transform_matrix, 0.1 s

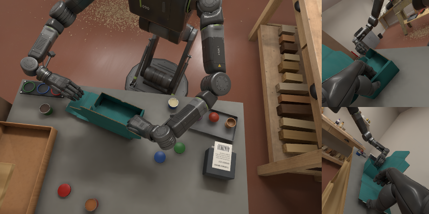R 524 -183 47, 0 53 -85, 0 85 53, 53, tips 15 12 125, 21 79 126, 4 79 125, -12 80 122, -27 82 109. L 541 152 53, 1 -24 -97, 18 96 -23, 2, tips 18 -42 123, 21 -61 127, 3 -57 125, -13 -54 122, -28 -53 109. Base. Camera 776 341 1009, -36 -13 -92, -44 89 4
right matrix: -1.000 0.001 -0.004 0.524 -0.001 0.847 0.531 -0.183 0.004 0.531 -0.847 0.047; gripper: 0.053; thumb: 0.015 0.012 0.125; index: 0.021 0.079 0.126; middle: 0.004 0.079 0.125; ring: -0.012 0.080 0.122; little: -0.027 0.082 0.109
left matrix: -0.984 0.181 0.005 0.541 0.174 0.955 -0.239 0.152 -0.048 -0.235 -0.971 0.053; gripper: 0.002; thumb: 0.018 -0.042 0.123; index: 0.021 -0.061 0.127; middle: 0.003 -0.057 0.125; ring: -0.013 -0.054 0.122; little: -0.028 -0.053 0.109
base: 0.000 0.000 0.000

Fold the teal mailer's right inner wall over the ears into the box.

right matrix: -1.000 -0.007 -0.006 0.526 -0.009 0.848 0.530 -0.165 0.002 0.530 -0.848 0.051; gripper: 0.049; thumb: 0.015 0.015 0.125
left matrix: -0.985 0.174 -0.006 0.539 0.172 0.972 -0.163 0.151 -0.022 -0.161 -0.987 0.041; gripper: 0.000; thumb: 0.020 -0.072 0.107; index: 0.020 -0.039 0.118; middle: 0.004 -0.047 0.121; ring: -0.012 -0.048 0.120; little: -0.028 -0.052 0.109
